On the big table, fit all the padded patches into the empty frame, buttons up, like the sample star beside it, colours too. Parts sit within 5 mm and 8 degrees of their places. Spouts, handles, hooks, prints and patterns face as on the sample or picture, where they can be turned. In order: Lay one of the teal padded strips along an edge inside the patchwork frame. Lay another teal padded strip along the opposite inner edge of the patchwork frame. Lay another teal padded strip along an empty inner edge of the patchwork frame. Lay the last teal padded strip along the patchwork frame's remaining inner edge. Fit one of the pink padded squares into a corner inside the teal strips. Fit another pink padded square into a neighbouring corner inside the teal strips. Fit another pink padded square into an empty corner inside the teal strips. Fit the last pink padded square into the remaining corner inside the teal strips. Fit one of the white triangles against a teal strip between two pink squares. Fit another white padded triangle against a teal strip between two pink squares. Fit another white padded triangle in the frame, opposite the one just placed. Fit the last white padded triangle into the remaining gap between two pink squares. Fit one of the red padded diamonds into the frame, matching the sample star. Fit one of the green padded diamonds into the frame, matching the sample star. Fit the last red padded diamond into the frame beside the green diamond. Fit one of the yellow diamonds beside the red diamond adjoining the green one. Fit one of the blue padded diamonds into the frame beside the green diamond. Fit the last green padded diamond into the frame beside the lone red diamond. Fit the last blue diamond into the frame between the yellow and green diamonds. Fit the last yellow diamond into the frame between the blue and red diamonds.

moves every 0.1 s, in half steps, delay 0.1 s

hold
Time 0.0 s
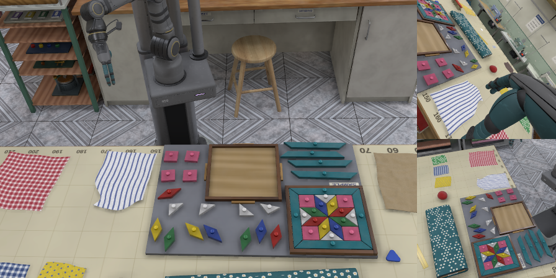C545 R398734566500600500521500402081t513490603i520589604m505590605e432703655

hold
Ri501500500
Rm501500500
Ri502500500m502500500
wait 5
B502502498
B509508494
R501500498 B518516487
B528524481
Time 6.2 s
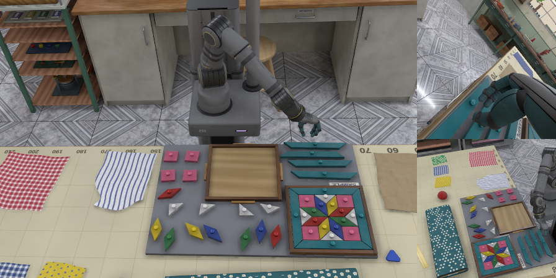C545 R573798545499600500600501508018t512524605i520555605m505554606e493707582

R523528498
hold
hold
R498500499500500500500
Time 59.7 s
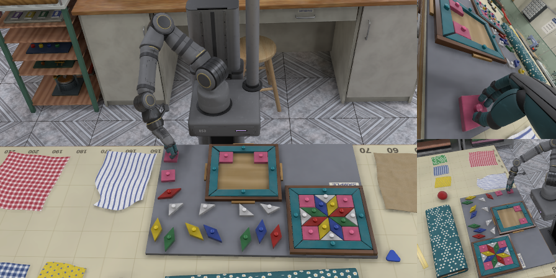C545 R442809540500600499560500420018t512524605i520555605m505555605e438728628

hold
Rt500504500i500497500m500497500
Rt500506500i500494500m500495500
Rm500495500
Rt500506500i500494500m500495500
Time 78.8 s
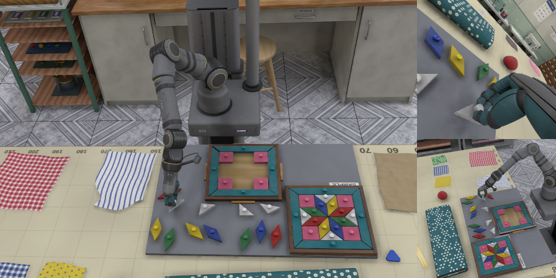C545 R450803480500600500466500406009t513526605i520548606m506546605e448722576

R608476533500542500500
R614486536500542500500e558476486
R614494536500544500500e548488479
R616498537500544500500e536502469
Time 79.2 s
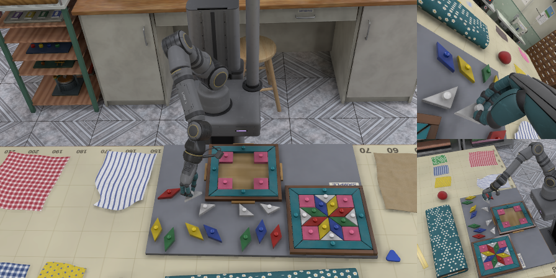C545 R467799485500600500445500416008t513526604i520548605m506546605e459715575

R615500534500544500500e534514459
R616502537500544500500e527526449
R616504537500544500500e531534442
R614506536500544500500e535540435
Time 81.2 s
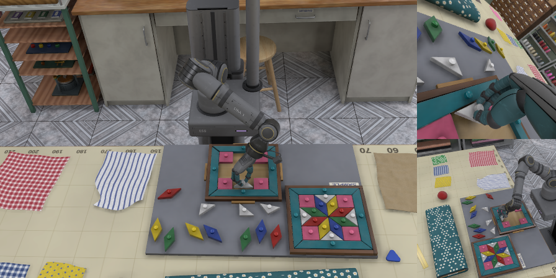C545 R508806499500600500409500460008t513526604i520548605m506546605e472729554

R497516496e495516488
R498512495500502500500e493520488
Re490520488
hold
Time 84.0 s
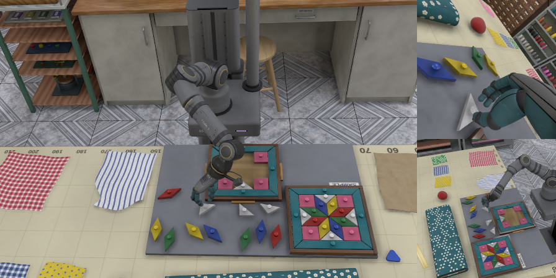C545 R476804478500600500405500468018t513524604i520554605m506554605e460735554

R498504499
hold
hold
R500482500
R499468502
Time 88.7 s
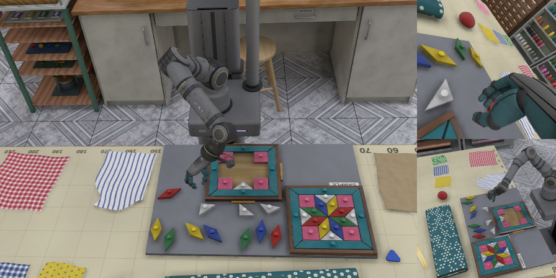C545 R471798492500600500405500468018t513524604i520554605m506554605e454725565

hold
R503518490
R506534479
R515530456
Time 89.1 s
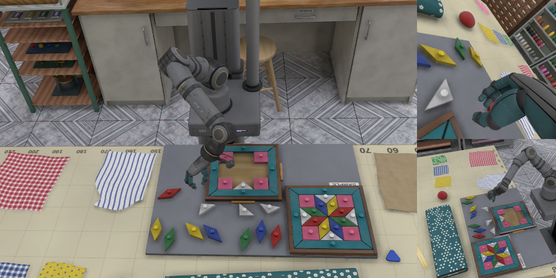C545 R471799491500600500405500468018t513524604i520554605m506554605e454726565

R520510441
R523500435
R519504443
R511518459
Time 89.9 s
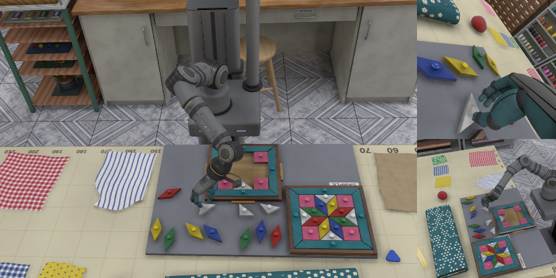C545 R475805478500600500405500468018t513524604i520554605m506554605e460736553

hold
hold
hold
R500506500
R499514502
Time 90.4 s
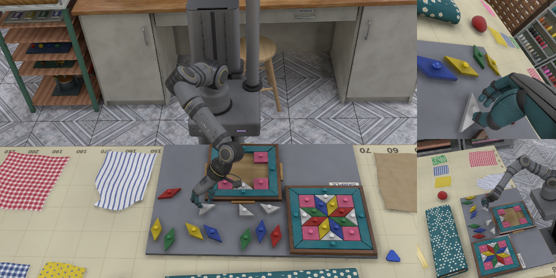C545 R475806478500600500405500468018t513524604i520554605m506554605e460736553

R499522502
R497522501
R498516499
hold
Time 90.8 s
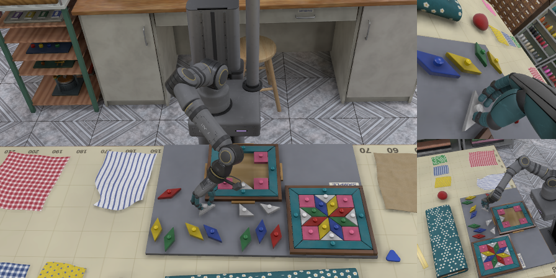C545 R475809478500600500405500468018t513524604i520554605m506554605e460737553

hold
Rt500503500i500498500m500497500
Rt500505500i500496500m500495500
hold
Rt500505500i500495500m499495500
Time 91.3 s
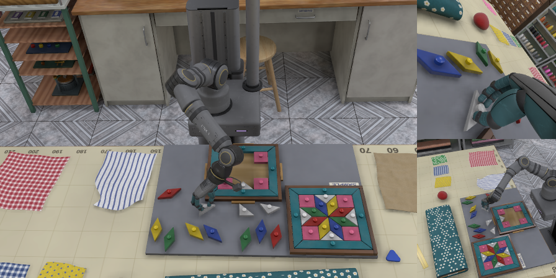C545 R475809478500600500405500468014t513526604i520553605m506552605e460738552

Rt500501500i500495500
Rt500499500m499500500
Rt500502499i499500500m500499499
Rt501506499i499500500m500498499
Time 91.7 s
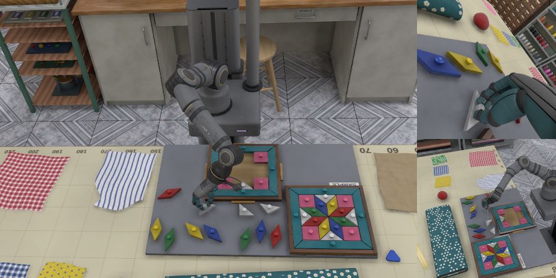C545 R475809478500600500405500468009t513527605i521548606m505549606e460738552

R500496500
R500482500i500499499
R501466503t500504499
R511454510500490500500i500498499m500497499
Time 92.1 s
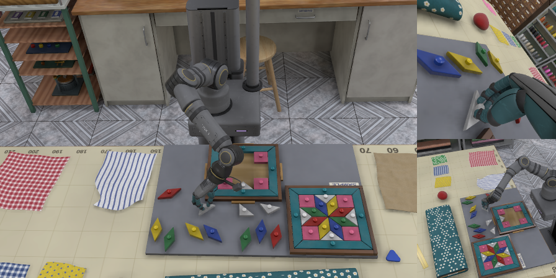C545 R475809478500600500405500468008t513529605i520549606m505549606e460738552

R527452522500480500500
R556458541500468500500
R579466557500462500500
R595478569500458500500
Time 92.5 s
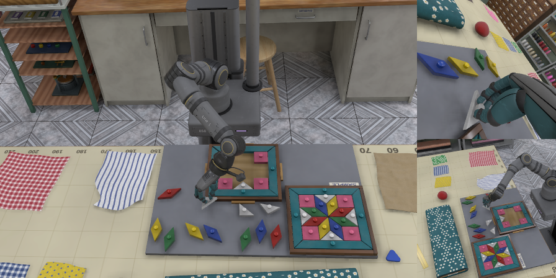C545 R479801481500600500409500459008t513529605i520549605m505549606e459732556

R601486572500458500500
R601492575502458501500
R601496575502456501500
R601500575502456501500
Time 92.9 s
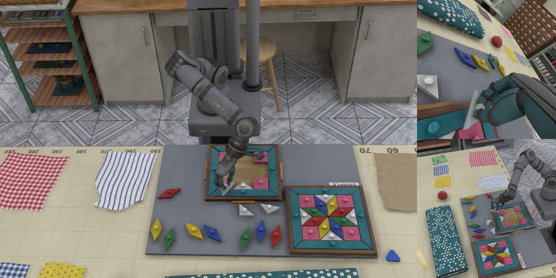C545 R496798492499600499421499438008t513529605i520549605m505549605e461725561

R601504572501456498500
R601506572501456498500e518492500
R599508571501458498500e519496494
R591510565501458498500e520500492
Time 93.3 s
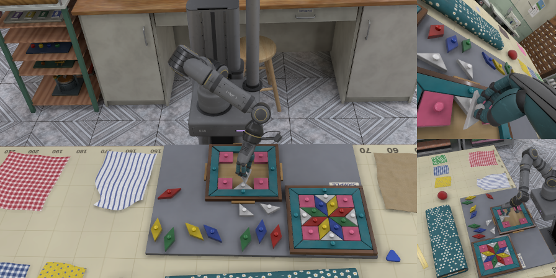C545 R513799505499600499440499420008t513529605i520549605m505549605e464722563

R577514556501462498500e521502490
R554524540502470501500
R531530524502480501500
R513526509
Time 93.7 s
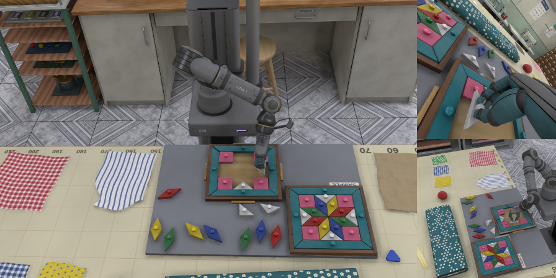C545 R527801515500600499459499409008t513529605i520549605m505549605e467722562

R504514502501496498500
hold
hold
hold
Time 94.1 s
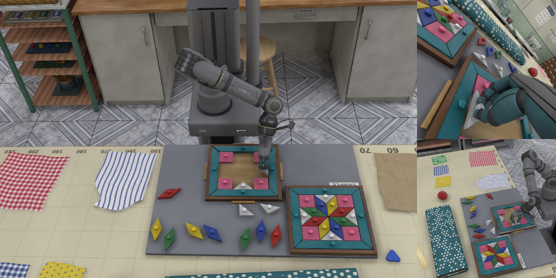C545 R529804516499600500463500407008t513529605i520549605m505549605e468723560

R497502501500496500500
R497504501500494500500
R497512501
R498516499
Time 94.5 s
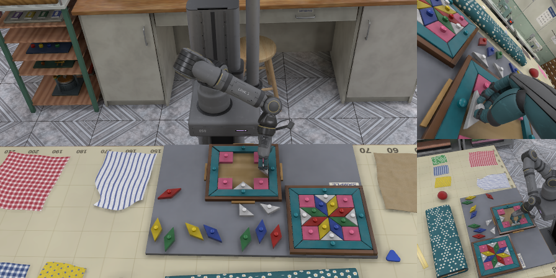C545 R529805516500600500465500406008t513529605i520549605m505549605e468723560

R500520500500498500500
R503516499
R500512500
hold
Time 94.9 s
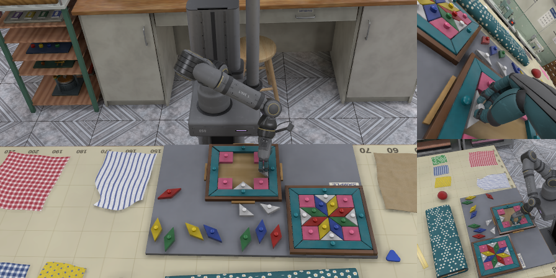C545 R529808516499600500466500406008t513529605i520549605m505549605e468724559

hold
hold
Rt499502500i500499500m500499500
R500502500t500501500i500499500m500499500
Rt500499500i500501500m500501500
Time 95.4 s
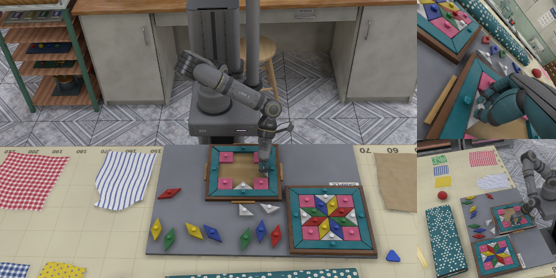C545 R529808516500600500466500406008t513529605i521549605m505549606e468724559

R498500499t500498500i500502500m500502500
R498498499t500497500i500503500m500503500
R498492499t500497500i500503500m500503500
R500470500t500495500i500504500m500504500
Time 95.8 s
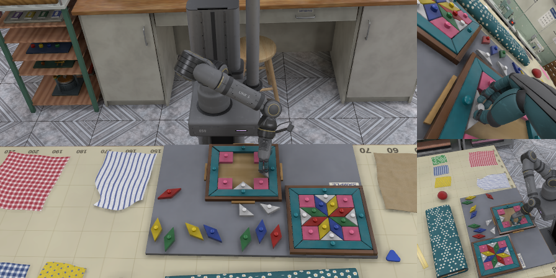C545 R529808516499600500466500406012t513527605i521551605m505551606e468724559

R498444499t500497500
R498424499
R498420499t500500499e480480531
R500442500
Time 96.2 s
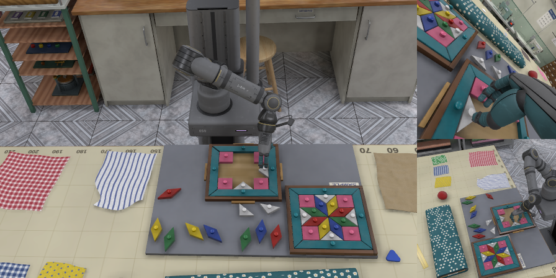C545 R529799516500600500466500406019t513523605i521555605m505555606e467722562

Rt500501500i499500500
R498490499
hold
hold
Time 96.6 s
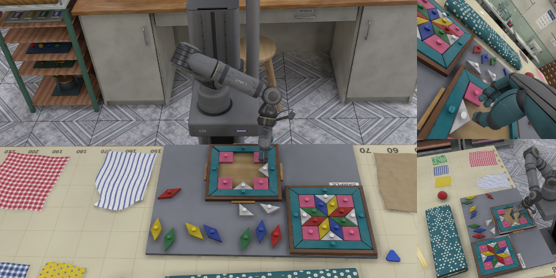C545 R529794516500600500466500406018t513524605i520555605m505555606e465720565

hold
R498498499
R494490495498502499500
R485476486496508500500e498486517
R472456475491514500500e498476530
R459436466488522501500e502466546
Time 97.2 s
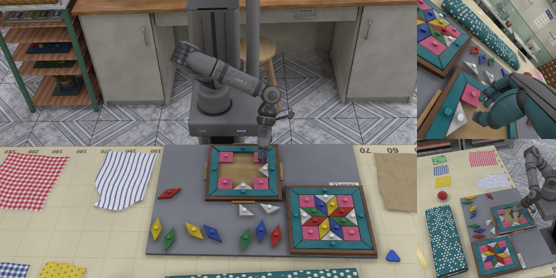C545 R528792515500600499464498407018t513524605i520555605m505555606e465719566

R449416464487528500500e507458559
R441398462484532501500e516452572
R439384465481536502500e526450582
R440376473479538503500e543450590
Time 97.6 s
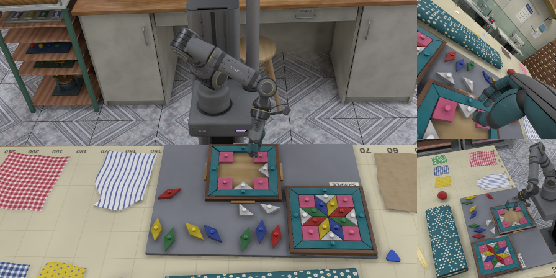C545 R519777509499600491450491414018t513524605i520555605m505555606e466713575

R447374481478540505500e561454593
R458378490479540505500e581460589
R475392497480538508500e602470582
R494412499484534510500
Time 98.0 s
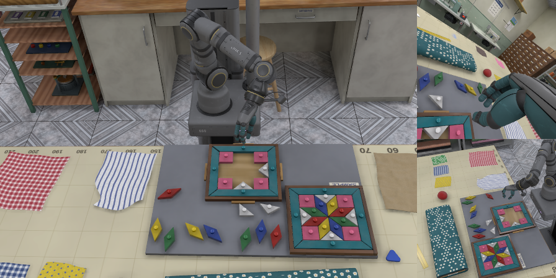C545 R511756505493598479432480429018t513524605i520555605m505555606e474705590

R515436496488530512500e634498548
R541458480490522511500e638514523
R563484462492512507500e631528496
R576516441497502505500e615538465
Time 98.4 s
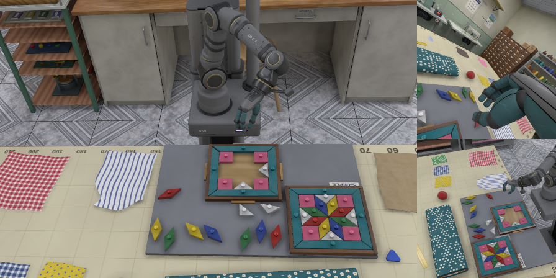C545 R514745504483595474423471443018t513524605i520555605m505555606e495704599

R573548429504498502500e597546443
R563580422512496499500e579552425
R551604420516496495500e562556415
R535622424521496490500e542558409
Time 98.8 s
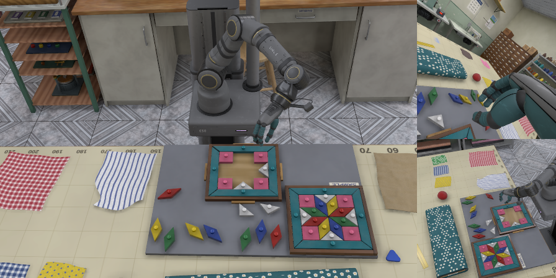C545 R526754493482595476424471442018t513524605i520555605m505555606e513711591

R520628427522498486500e525558410
R507626436524500483500e512556412
R498616445522502482500e501552420
R494602457519504480500e493546432
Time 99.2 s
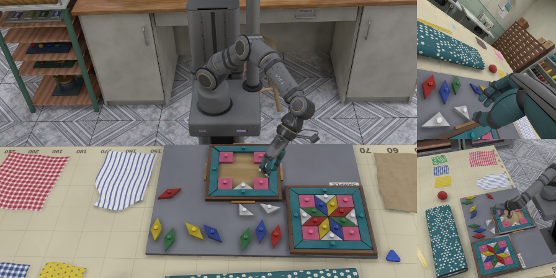C545 R531775481489599490422485439018t513524605i520555605m505555606e519721576

R492584467515504483500e489538445
R492564476512504486500e489528459
R492542485507502490500e491518473
hold
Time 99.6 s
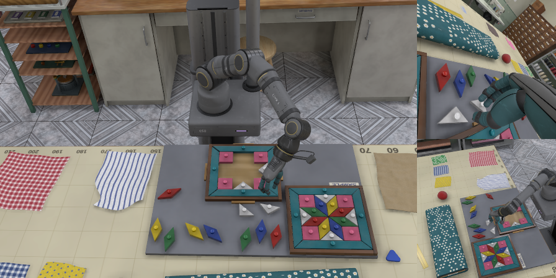C545 R530789476498600499420498440018t513524605i520555605m505555606e518728565

R495508497502500496500
hold
hold
R498498499
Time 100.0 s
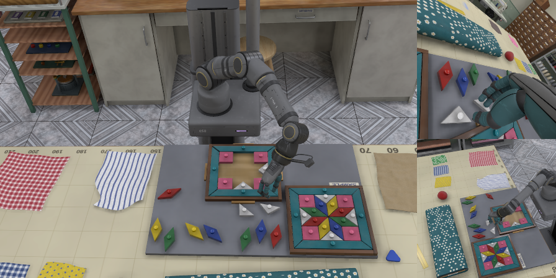C545 R530791475500600500420500440018t513524605i520555605m505555606e517729564

hold
R498506499
R497530501
R497558501
R497576501
R498574499
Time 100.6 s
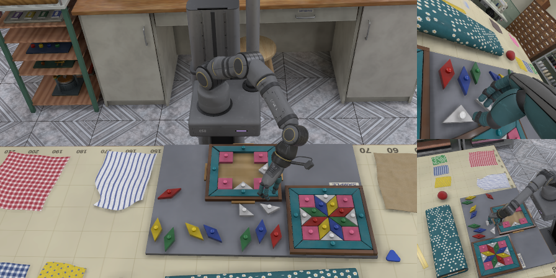C545 R530795475500600500420500440018t513524605i520555605m505555606e518730563

R498550499
hold
hold
hold
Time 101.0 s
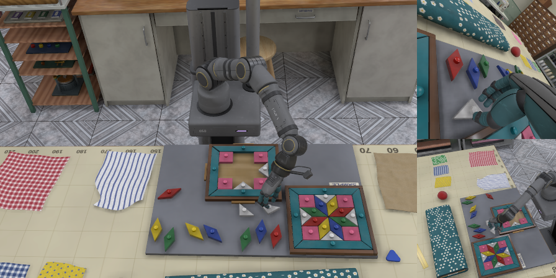C545 R530805475500600500420500440018t513524605i520555605m505555606e519734562

R497506501
R496514500
R496522500
R496522500
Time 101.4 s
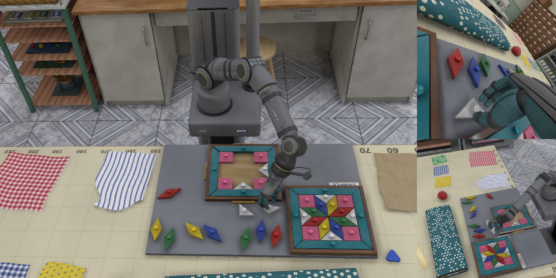C545 R529807475500600500420500440018t513524605i520555605m505555606e520734562

hold
R498506499
hold
Rt500504500i500497500m500496500
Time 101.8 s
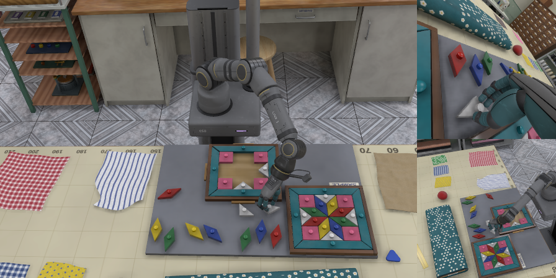C545 R529809475500600500420500440018t513524605i520555605m505555606e520735561

Rt500506500i500495500m500494500
Ri500495500
Rt500506500i500494500m500494500
Rt500501500m500498500
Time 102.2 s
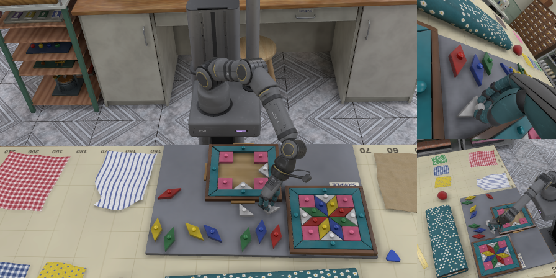C545 R529809475500600500420500440010t513528605i520551606m505550606e520735561

Rt500505498i500498499m500497498
R497498501m500498498
R497484501
R497466501500498500500
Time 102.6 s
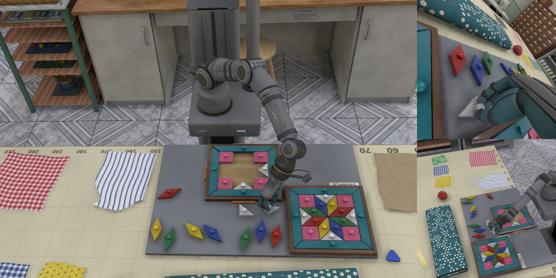C545 R529809475500600500420500440008t513529605i520550605m505549605e520735561

R493452505500490500500
R488450512500478500500
R478458522500466500500
R469470531500458500500
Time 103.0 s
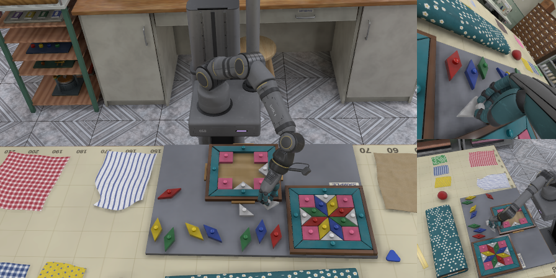C545 R528802476500600500424500434008t513529604i520550605m505549605e518731563

R464482540500454500500
R461490543500452500500
R461492543500452500500
R459494542500452500500
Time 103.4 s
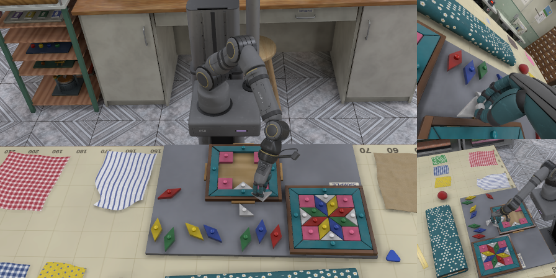C545 R523799483500600500445500417008t513529604i520550605m505549605e512719572

R459494542500452500500
R459496542502452501500
R462496541502452501500
R462498541500454500500
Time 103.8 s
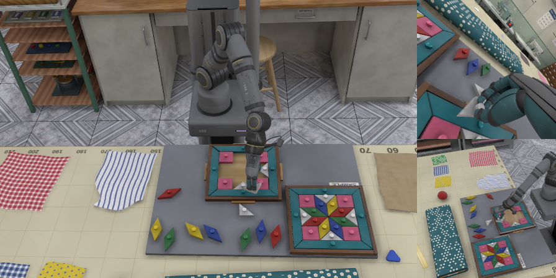C545 R516798490500600500470500405008t513529604i520550605m505549605e503711579

R462498541500454500500
R459500542501452498500
R459500542503452499500
R460500540501452498500
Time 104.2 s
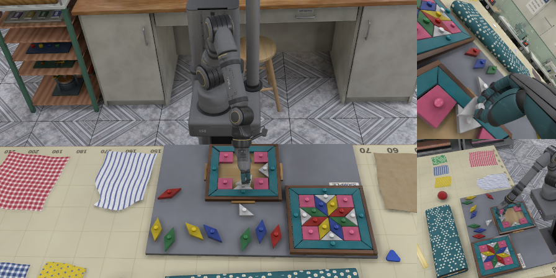C545 R510798497500600500497500400008t513529604i520550605m505549605e494707585

R463500540500454500500
R464500538499456502500
R462502537501456503500
R462502537502454501500
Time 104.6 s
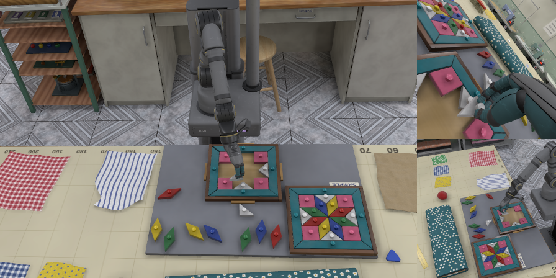C545 R504798504500600500523500403008t513529604i520550605m505549605e485704590

R462502537501452498500
R464502538499450497500
R463502540498450499500
R463502540498450499500t501504499i499498499
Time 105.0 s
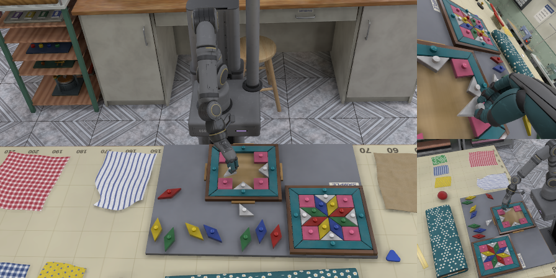C545 R498799511500600500549501413008t513529604i520550605m505549605e482704593

R464506538500452500500
R466508532500454500500
R475518523500464500500
R484528514500476500500
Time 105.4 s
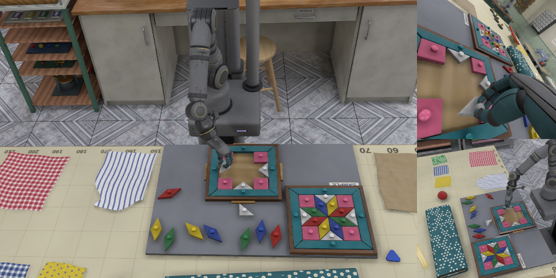C545 R492800517500600500571500429008t513529604i520550605m505549605e481704594

R492528507
R496518503502494501500
hold
hold
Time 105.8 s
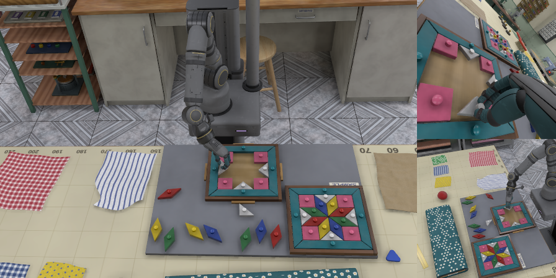C545 R491804518500600500576500435008t513529604i520550605m505549605e478705590

hold
R498502499500490500500
R496506498500480500500
R496514498500480500500
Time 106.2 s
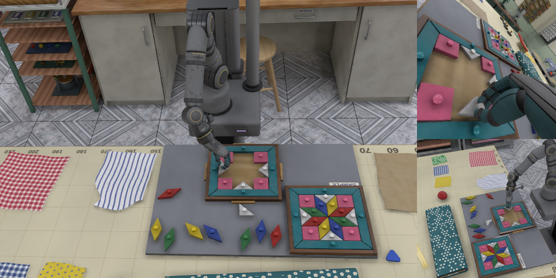C545 R491804518500600500578500437008t513529604i520550605m505549605e478705590

R496518498
R496520500
R496518500500502500500
R496512500
